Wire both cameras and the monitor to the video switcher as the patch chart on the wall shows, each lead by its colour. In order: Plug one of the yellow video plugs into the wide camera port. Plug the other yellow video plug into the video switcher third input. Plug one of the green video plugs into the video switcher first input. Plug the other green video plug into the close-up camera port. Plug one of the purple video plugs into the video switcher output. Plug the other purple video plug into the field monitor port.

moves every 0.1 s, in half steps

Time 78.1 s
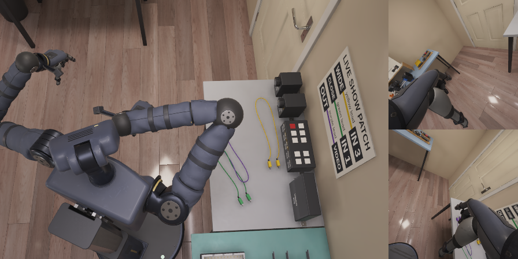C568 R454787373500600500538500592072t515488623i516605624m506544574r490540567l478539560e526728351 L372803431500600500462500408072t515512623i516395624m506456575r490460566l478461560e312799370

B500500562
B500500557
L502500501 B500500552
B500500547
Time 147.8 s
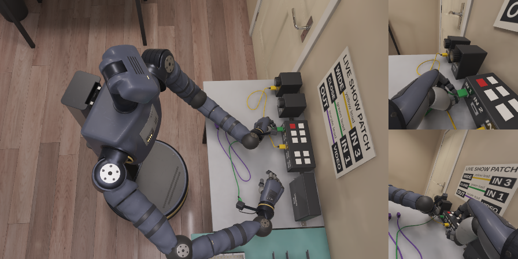C568 R575835332503576565551443565014t515527624i515567625m507544574r490540566l478539560e491795261 L601872399571571502502500400000t515462624i516444626m507457573r490459564l479461558e508847425

Li500502500
L500502500
L501502502
R501500502 Lt500498500i501503499
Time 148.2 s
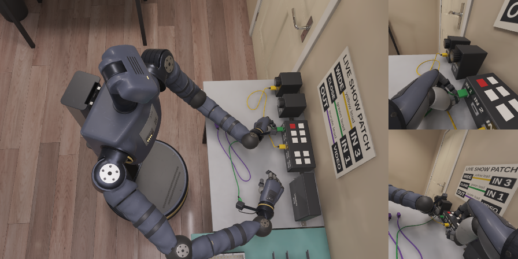C568 R575835332503576565551443565014t515527624i515567625m507544574r490540566l478539560e491795261 L601872400571571501502500400000t515463624i516445626m507457573r490459564l479461558e508847426

R500500500 L500502500
Li500502499
R499502498500502500500t500499500
R490516485497504503500t500506499i501494499m500500499r500500499l500501499 Lt500501500i500498500r500501501
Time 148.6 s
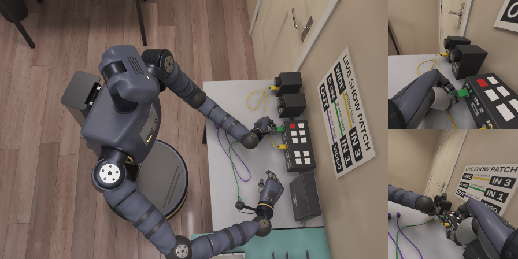C568 R575835332504576565551443564014t515527624i515567625m507544574r490540566l478539560e491795261 L601873400571571501502500400000t515463625i516445626m507457573r490459564l479461558e508847426

R480532467492510506500t500501500i500499500m499500500r500501500l501500500 Lt499507500i499492500m500500501l500500501
R471542448483522514500t500508499i501492498m500500499r500500499l501500499 Lt500511500i499488500r500500502
R466546438476532524500t499498501i499502501m500500501r500500501l500500501 Lt500510499i499488500
R467542440472536531500t500505499i500494499m500500499r500500499l500500499 Lm500500501
